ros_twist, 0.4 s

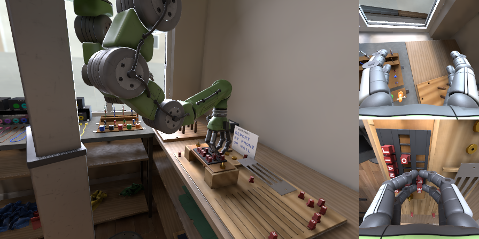R 425 -199 108, -4 -10 -99, 95 -30 -1, 0, tips 18 -9 145, 18 6 145, -18 13 147, -18 -12 147. L 499 572 352, 59 52 -62, 78 -57 26, 126, tips 18 74 147, 18 -74 147, -18 -74 147, -18 74 147. Base. Camera -148 -575 425, 65 71 -27, 75 -66 5

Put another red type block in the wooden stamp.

right_twist: {linear: {x: 0.000, y: 0.000, z: -0.012}, angular: {x: 0.00, y: 0.00, z: 0.00}}
right_gripper: {position: 0.000}
right_thumb: {thumb_x: 0.000, thumb_y: -0.004, thumb_z: 0.000}
right_index: {index_x: 0.000, index_y: 0.000, index_z: -0.004}
right_middle: {middle_x: 0.000, middle_y: -0.002, middle_z: 0.000}
right_ring: {ring_x: 0.000, ring_y: -0.002, ring_z: 0.000}
left_twist: {linear: {x: 0.000, y: 0.000, z: 0.000}, angular: {x: 0.00, y: 0.00, z: 0.00}}
left_gripper: {position: 0.126}
left_thumb: {thumb_x: 0.000, thumb_y: 0.000, thumb_z: 0.000}
left_index: {index_x: 0.000, index_y: 0.000, index_z: 0.000}
left_middle: {middle_x: 0.000, middle_y: 0.000, middle_z: 0.000}
left_ring: {ring_x: 0.000, ring_y: 0.000, ring_z: 0.000}
cmd_vel: {linear: {x: 0.000, y: 0.000}, angular: {z: 0.000}}
